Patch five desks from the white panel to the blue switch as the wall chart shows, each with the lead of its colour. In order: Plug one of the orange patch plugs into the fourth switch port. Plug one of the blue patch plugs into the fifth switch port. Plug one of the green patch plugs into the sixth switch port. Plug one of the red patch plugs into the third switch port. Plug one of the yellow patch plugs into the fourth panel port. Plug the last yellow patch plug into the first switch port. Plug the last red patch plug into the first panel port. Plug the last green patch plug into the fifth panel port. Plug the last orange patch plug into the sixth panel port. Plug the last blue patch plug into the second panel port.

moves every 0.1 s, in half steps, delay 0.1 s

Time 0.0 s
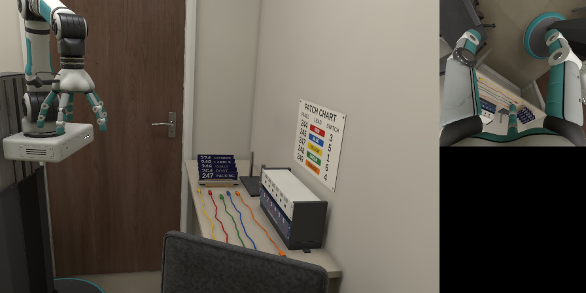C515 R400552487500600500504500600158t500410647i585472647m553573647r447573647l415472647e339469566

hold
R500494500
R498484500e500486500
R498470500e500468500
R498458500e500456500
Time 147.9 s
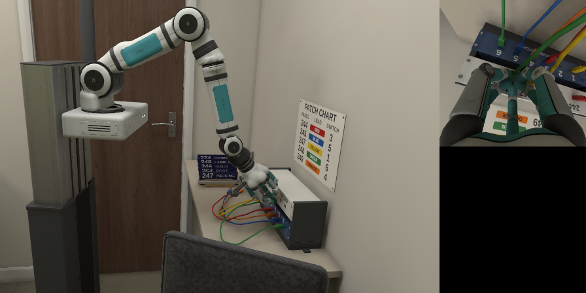C515 R551623536564576508531465589010t500483644i517502643m506509640r493509640l492496640e474480537

R504498500
R502498500
R502498500
hold
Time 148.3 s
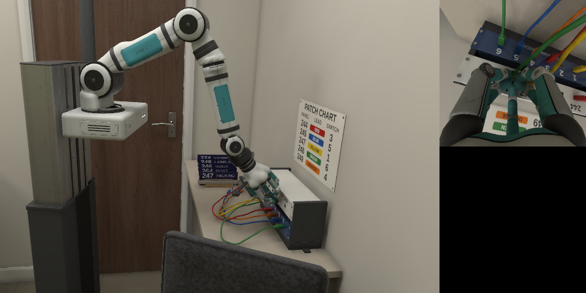C515 R552623537564576508531466589010t500483644i517502643m506509640r493509640l492496640e474480537

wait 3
R504498498
R506498501
hold
hold
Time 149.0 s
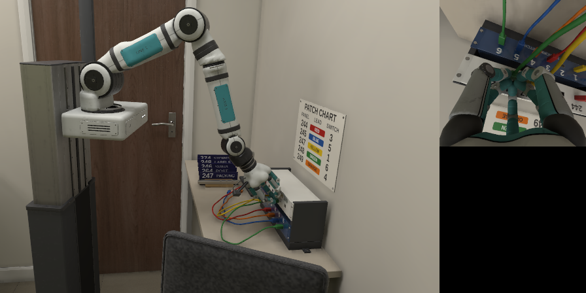C515 R553623537564577508531466589010t500483644i517502643m506509640r493509640l492496640e474480537

hold
hold
R504498498500498496500
R506500499499496494500t500514492i479499488m493489492r508489492l510505493
R506500499499496492500t500522485i469502477m487481482r514481482l520509483
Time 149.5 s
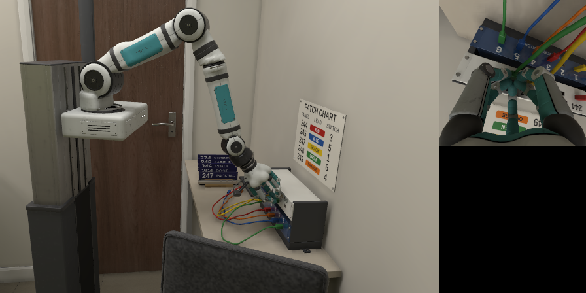C515 R553623537565576508529465589010t500483644i517502643m506508640r493509640l492496640e474481537

R506498499499496488500t500523484i469502476m486481481l520509482
R508500499501496486500t500524484i469502477m486480481r514481482l516509486
R512500497501498486500i471500479m487478481r513486486l503507499
R516496498501500490500i473499481m489477480r509492491l493502510
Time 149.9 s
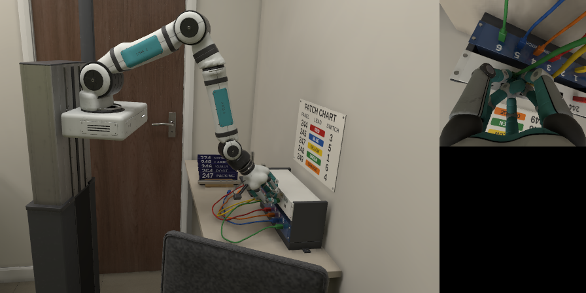C515 R554623537570571510524464590003t500485643i513505641m503510640r499497633l514502621e475483536

R518496498501500492500i473498481m489476479
R522498498
R524498498i471500478m488478480l493502508
R520498500
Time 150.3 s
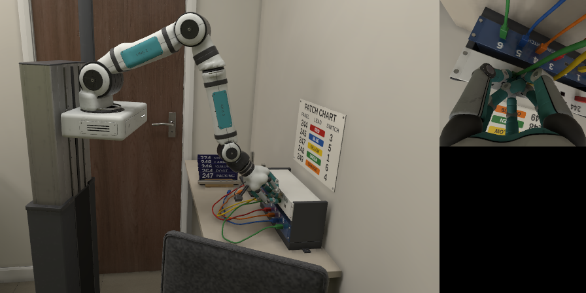C515 R555623537572569510523463590003t500484644i513505641m503510640r499497634l515501623e476484535

R520498500
hold
hold
R518498498t500512493i485501490m494488491r504496495l496501504
R514498497t500501500i499500500m500499500r500499500l499500500
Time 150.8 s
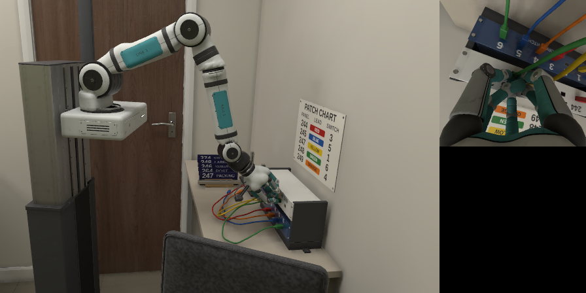C515 R555623537572569510523463590003t500484644i513505641m503510640r499497634l515502622e476484536

R512498499t500499500i500499500m501500500r500501500
R508498499t500499500i500499500m501500500r500501500
R498500498t500499499i500499499m501501499r499501499l498500501
R496498498t500499500i500498500m502502501r498503501l496499504
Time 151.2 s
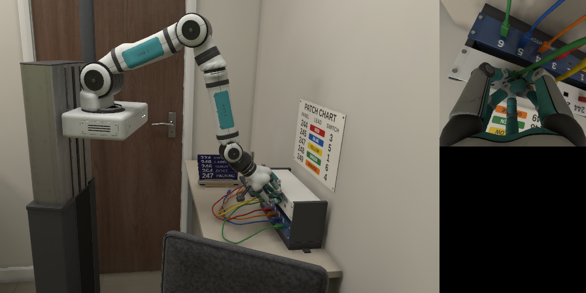C515 R557623537573568510522462590005t500483644i516506642m504511641r499498634l515501621e476484536

Rt500494501i505494501m506506502r493510504l488497509
R494494497t500486502i512489503m510510504r486522509l472492518
R490490497i516486504m511510504r481529511l467492520
R490486497t500492502i516486504m509508504r480532511l468492518
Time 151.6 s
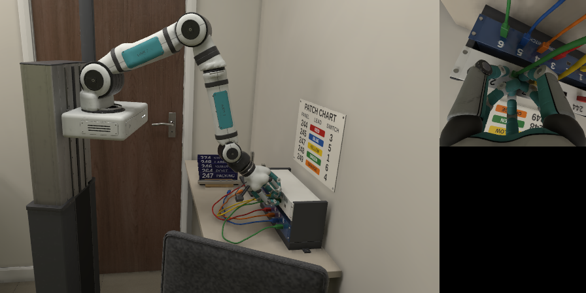C515 R555622537573568510522462590022t500474645i523501643m510518643r493508638l501497631e476484535

R486482497t500498501i512488503r481529509l478495511
R482476496i501495501m503503501r482526507l487497505
R462466498502500500500i496500500m502502501r483522506
R437464504502498502500i494502500r495505503l496499501
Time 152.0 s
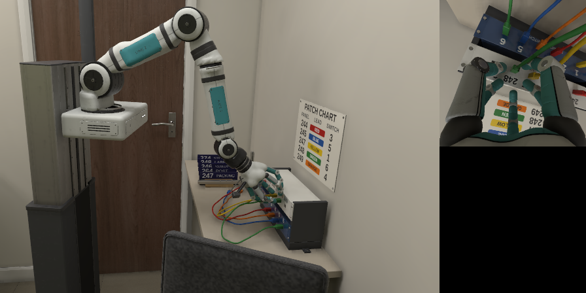C515 R552618536573568510522462590053t500469647i535489647m517524646r475536648l474491646e474480535

R419466522504492504500i495502500r507489500
R415478544505488507500r511484498
R427488569507488509500
R443494587507488509500r505493498
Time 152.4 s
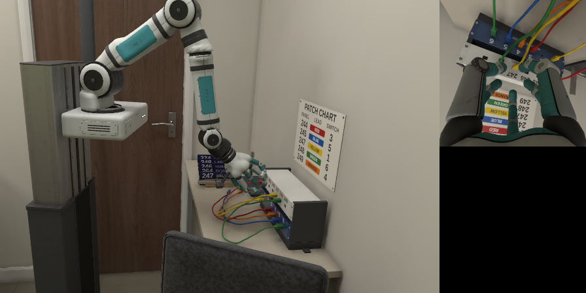C515 R535612543570570516519460590049t500469647i529491647m518525647r479530648l471490646e467471536

R458498598507486509500
R466500601505486509500
R472504602505486509500
R478506602505486509500
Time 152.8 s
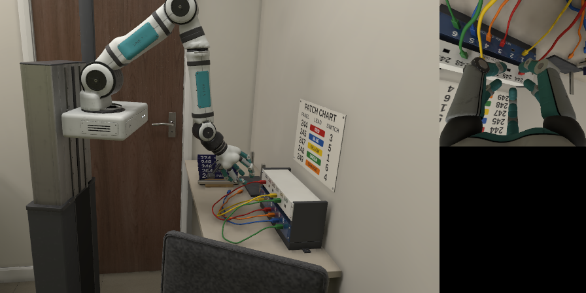C515 R527613564563573525513458590046t500469647i529491647m518525647r482525647l471490646e465467546

R482514601505486509500
R484520601505486511500
R488526599505486511500
R492532598505486509500
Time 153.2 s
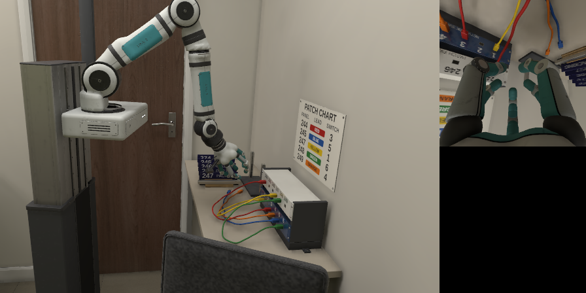C515 R523616586555577534507456589046t500469647i529491647m518525647r482525647l471490646e466469559

R496538596505486509500
R499540594503488510500
R499544590503488510500
R499546586503488508500
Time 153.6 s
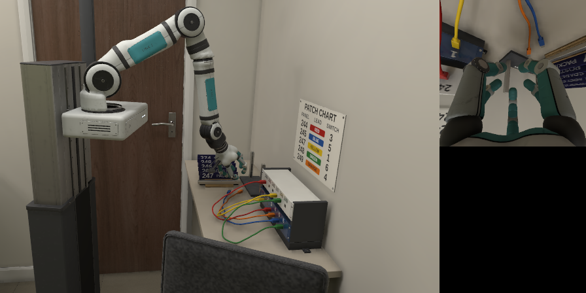C515 R522625608546579540503454589046t500469647i529491647m518525647r482525647l471490646e468476571

R503548571503490508500
R505548551501492506500
R503542526
R503530510
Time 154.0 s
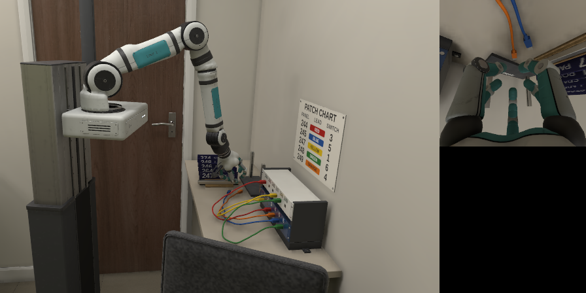C515 R523636622539581544499453588046t500469647i529491647m518525647r482525647l471490646e471487580

R502514502
R500504500
R498500498500498500500
hold
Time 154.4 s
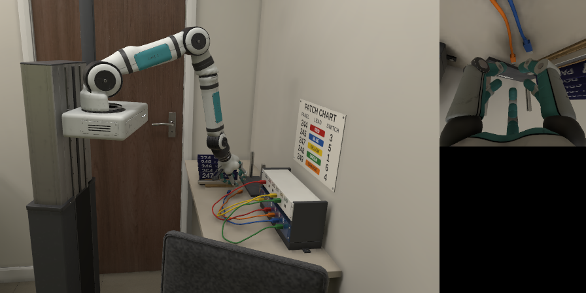C515 R524639623539581544499453588046t500469647i529491647m518525647r482525647l471490646e473491582

R498498498
hold
hold
R507508509496498504500
R516518520491494507500
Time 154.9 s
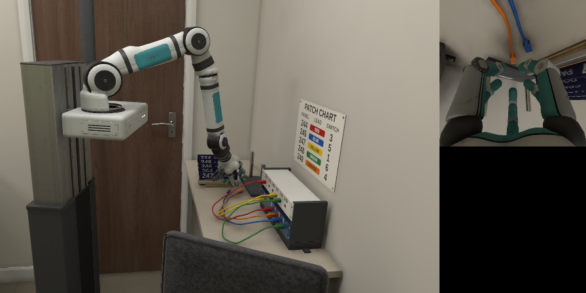C515 R524640623538581544498453588046t500469647i529491647m518525647r482525647l471490646e473491582

R523526528489492509500
R525528531489492509500
R525530529489492509500
R522532524491494507500
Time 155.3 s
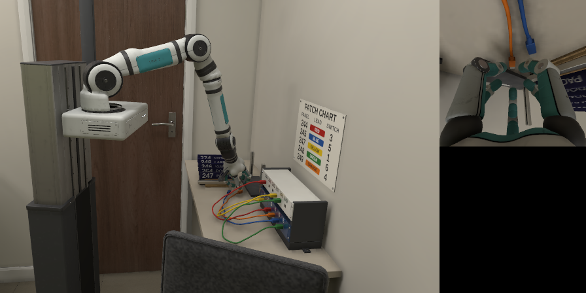C515 R529646629530587539496460592046t500469647i529491647m518525647r482525647l471490646e474497585

R516532518494496503500
R507528511
R502516504
R500506496504502496500
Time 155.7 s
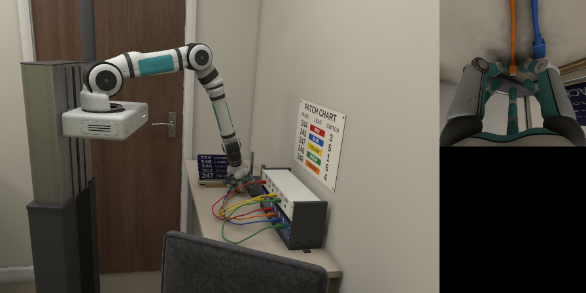C515 R532653633527589536495464593046t500469647i529491647m518525647r482525647l471490646e475505588

R503498490509504493500
R504496484513504491500
R506496482515504487500
R504496480519504486500
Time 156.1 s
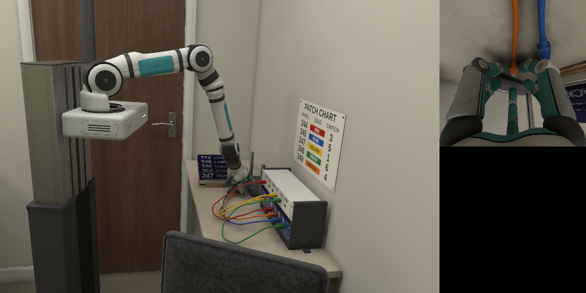C515 R533653631532585542495457590045t500469646i529491647m518525647r482525647l471490646e476506586

R502496482522504484500
R500496484522504482500
R499496488520502484500
hold
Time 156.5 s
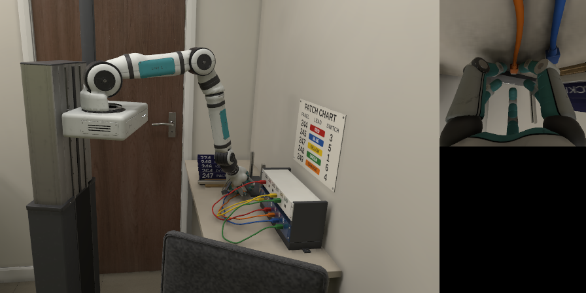C515 R534653628542574553492445583045t500469646i529491647m518525647r482525647l471490646e479509582

R498498496504500496500
hold
hold
R496498498500502500500t500501500m500499500r500499500
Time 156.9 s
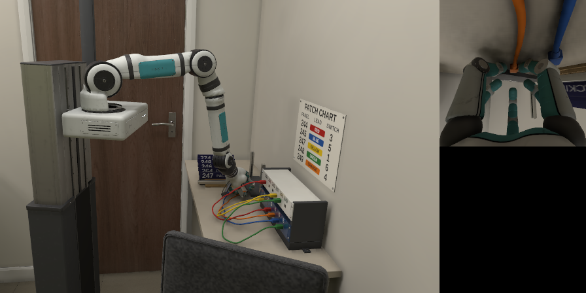C515 R534652628545571555490443581045t500469646i529491647m518525647r482525647l471490646e479510581

R494498497i498501500m499498500r501498500l501501500
R494500499t500505500i495502500m497496500r503496500l504502500
R496502500i495502500m497496500r503496500
R498502498t500505500i495501500m497496500r503496500l504501500
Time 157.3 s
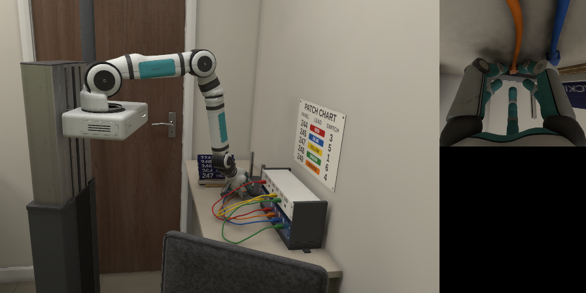C515 R534653628545571555491443581040t500472646i526492647m516523647r483523647l473491646e479510582

Rt500501500i498500499m499499499r501499499l501500500
R498498498t500504498i493502497m496495497r504495497l506502498
Rt500508496i487504494m493490494r507490494l511504495
Rt500512495i483505492m490486492r510486492l516505492
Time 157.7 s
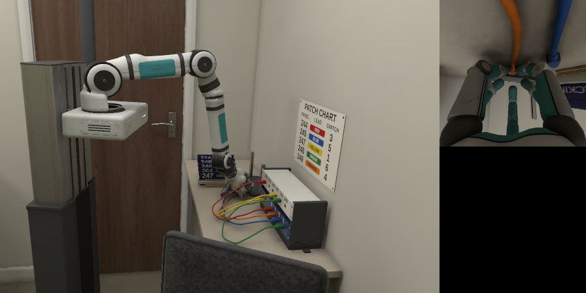C515 R534653627545571555491443581031t500476646i522494646m513519645r486519645l477493646e479511582

Ri486502493
Ri487500494m496494497r504494497
Rl503501499
Ri490497496m499499500r501499500l501501500
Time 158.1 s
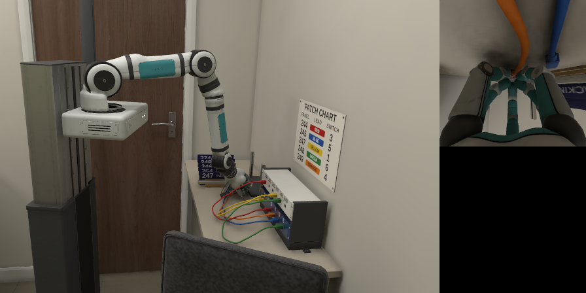C515 R534653627545571555491443582011t500481644i517500643m506508640r493508640l490496640e479511582

Rt500507497i489498495m498498499r502498499l502502500
R500494498t500508497i488498495r503497499l503502499
R498474498i487498495m497497499
R490452497m497497498r503496498
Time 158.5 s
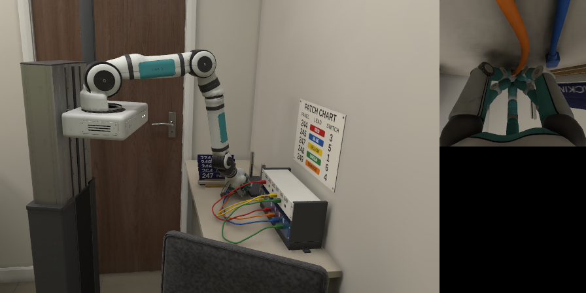C515 R534653627545571555491443582010t500482644i517501643m506508640r494508641l490496640e479511582

R469434489498504498500
R444432476496506498500
R423442468496506498500
R409458461496508498500
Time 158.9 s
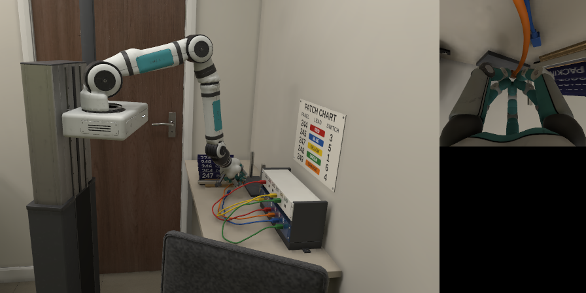C515 R526639624547571552493444583009t500482645i517502644m506508640r493508641l491495640e476497581

R406472451496508498500
R411480441496508498500
R418488432496510498500
R423496424496510500500
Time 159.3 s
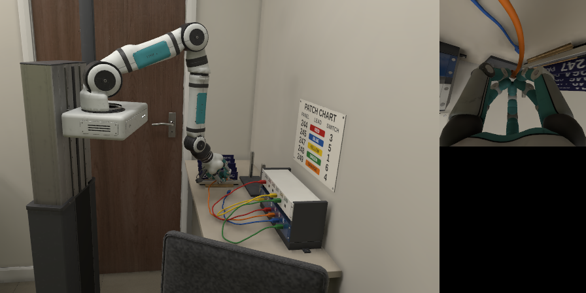C515 R507634613551572547497447585009t500482645i517502644m506508640r493508641l491495640e471488582

R430500419496508500500
R436502413496508498500
R449504407494508497500
R460502400494510497500
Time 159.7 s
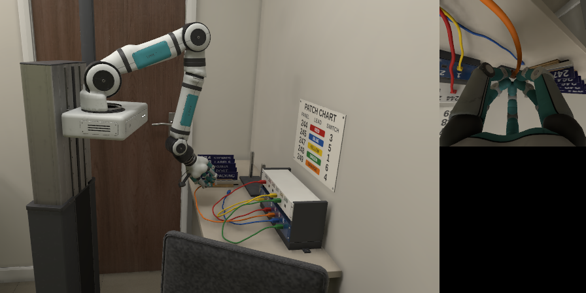C515 R493634595555573541502450586009t500482645i517502644m506508640r493508641l491495640e474488576

R474500395496510498500
R486498394496510500500
R499496393496508500500
R506494394494508499500
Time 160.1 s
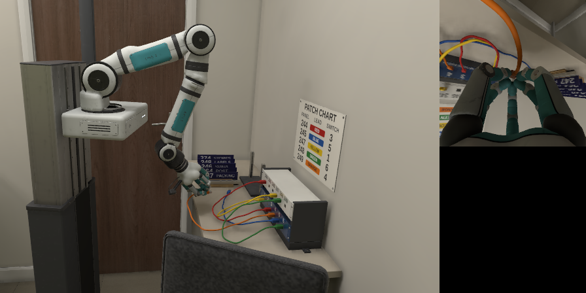C515 R489634573558573535508453588009t500482645i517502644m506508640r493508641l491495640e480490556

R515492393494508499500
R520488396494510499500
R524484396494510499500
R528480398496510500500
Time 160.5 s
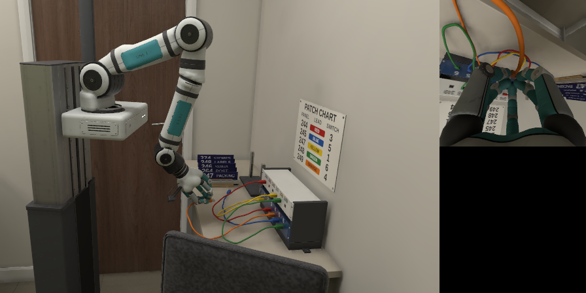C515 R493633551561574528513456589009t500482645i517502644m505508640r493508641l491495640e477487530

R532476401496508500500
R538472405494508499500
R547468412494510499500
R560466424494510499500
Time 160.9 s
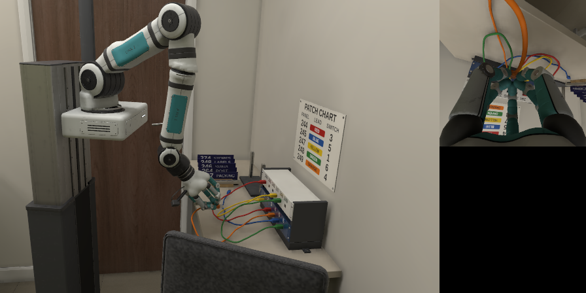C515 R501627530563575522518459589009t500482645i517502644m505508640r493508641l491495640e467480514

R576468443494510501500
R590470467494508501500
R599472492494508499500
R600478510496510500500
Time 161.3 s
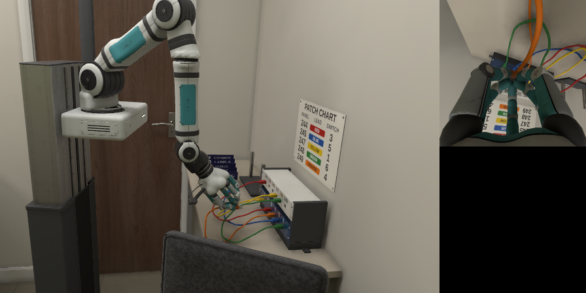C515 R518621519564576515524462590009t500482645i516502643m505508640r493508641l491495640e463474516

R601482520496510500500
R599488520496508500500
R587498517496506500500
R571504513
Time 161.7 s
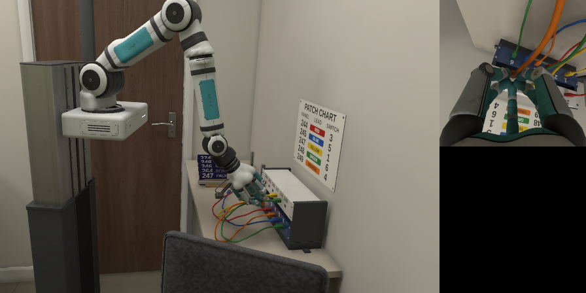C515 R540619523564576509529465589009t500482645i516502643m505508640r493508641l491495640e467474526

R551506511498502500500
R534506505
R514502501
R504498500
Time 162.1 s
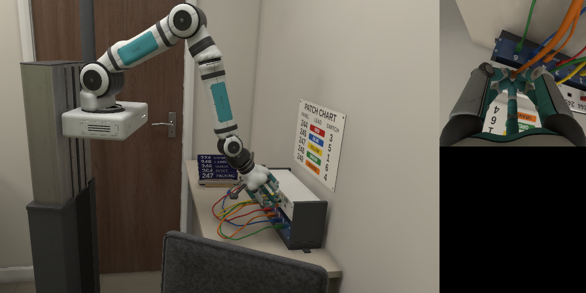C515 R550620525564576507531466589009t500482645i516502643m505508640r493508641l491495640e471478529

hold
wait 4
R500502500500500496500
R500504500501498492500
R500504500501498488500
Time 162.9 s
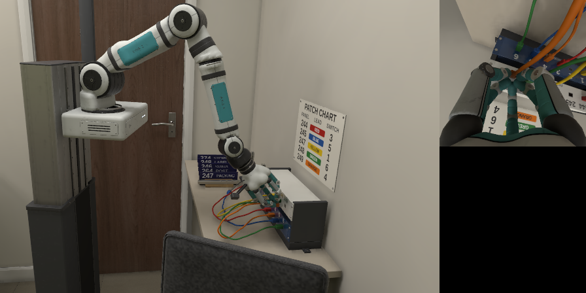C515 R551620525565576507530466589009t500482645i516502643m505508640r493508641l491495640e472479529

R500504500499498488500
R500504500499498488500
R500504500501498488500
R500504500501498488500
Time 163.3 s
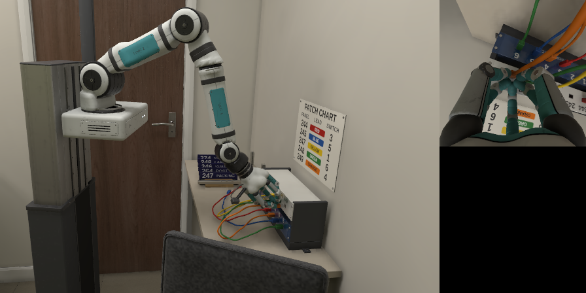C515 R552622525571570508526463589009t500482645i516502643m505508640r493508641l491495640e473482528

R500502500501498490500
R502500500
R506498501
R506498501
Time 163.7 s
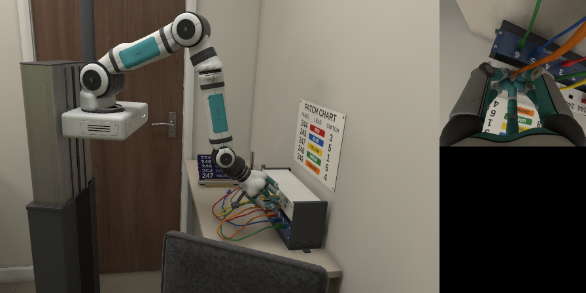C515 R552622525575565509523461589009t500482645i516502643m505508640r493508641l491495640e475484527

R504498500
R502498500
R502498500
R502498500
